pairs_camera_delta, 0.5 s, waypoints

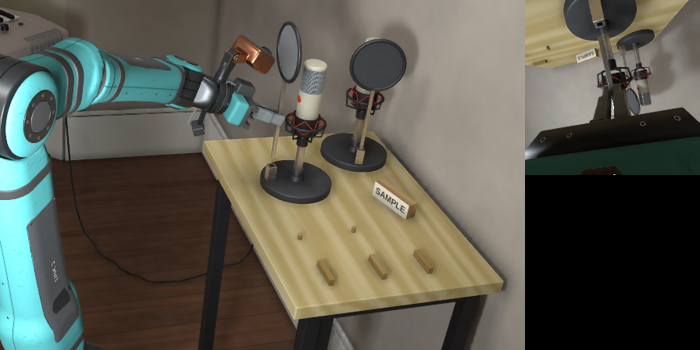R 27 -114 1722, 83 26 50, -32 -52 79, 7. Camera 944, 12 -85 -51

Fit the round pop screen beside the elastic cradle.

position x=-1 y=+10 z=+9 rotation rx=+0.7 ry=-0.2 rz=-0.4 grip=-6
